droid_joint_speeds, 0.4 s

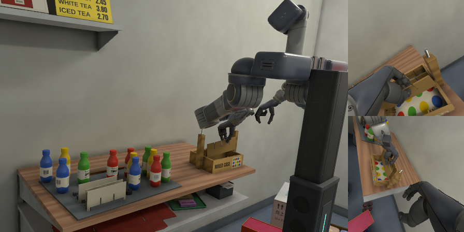R joints 92 63 -60 84 89 -93 -54, 390 -481 249, 0 0 -100, 78 63 0, 38, tips 15 21 124, 24 73 125, 7 73 125, -9 40 66, -21 39 60. L joints -26 63 -73 63 20 -82 88, 462 -231 148, 4 -10 -99, -100 2 -4, 0, tips 15 -39 124, 24 -51 125, 6 -53 125, -10 -43 56, -22 -41 51. Torso joints 701. Base. Camera -504 1070 564, 72 -67 -19, -67 -74 8

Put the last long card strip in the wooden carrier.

[0.00, 0.00, 0.00, 0.01, 0.00, 0.00, 0.01, 0.61, 0.000, 0.000, 0.000, 0.000, 0.000, 0.000, 0.000, 0.000, 0.000, 0.000, 0.000, 0.000, 0.000, 0.000, 0.000, -0.08, 0.04, -0.06, -0.13, 0.04, -0.01, 0.03, 1.00, 0.000, 0.000, 0.000, 0.000, 0.000, 0.000, 0.000, 0.000, 0.000, 0.000, 0.000, 0.000, 0.000, 0.000, 0.000, -0.001, 0.000, 0.000, 0.000]
